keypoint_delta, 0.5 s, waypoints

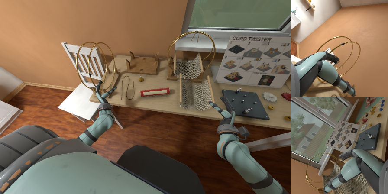R 304 402 245, -39 -17 91, 87 27 42, 81, tips 13 -10 103, 18 89 104, 3 90 105. L -239 430 385, 42 -17 89, 91 11 -41, 81, tips 13 10 103, 18 -89 104, 3 -89 105. Base. Head 24 49. Camera 1355, -4 82 57, 100 5 0

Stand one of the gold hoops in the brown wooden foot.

R486482512478504478475478497
